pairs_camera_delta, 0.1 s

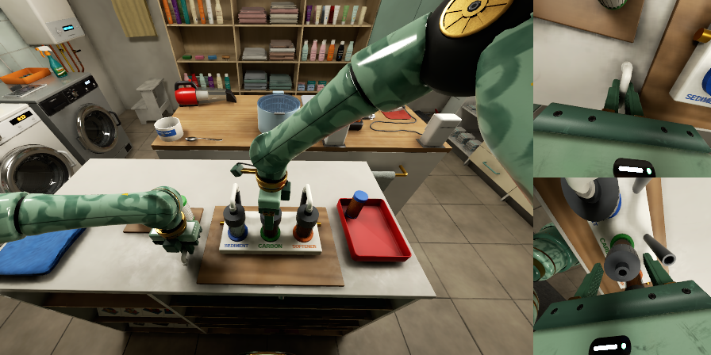R 11 96 537, 0 71 71, 12 -70 70, 71. L -231 209 577, 0 70 71, 100 1 -1, 11. Base. Head 0 45. Camera 590, 0 -71 -71

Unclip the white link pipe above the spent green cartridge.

R: position x=+1 y=+9 z=+8 rotation rx=+0.0 ry=+0.1 rz=+0.1 | L: position x=+0 y=+4 z=+4 rotation rx=+0.2 ry=+0.0 rz=+0.0 grip=-11 | base forward=+0 left=+0 turn_left=+0.0 | head pan=-0.1 tilt=+0.0
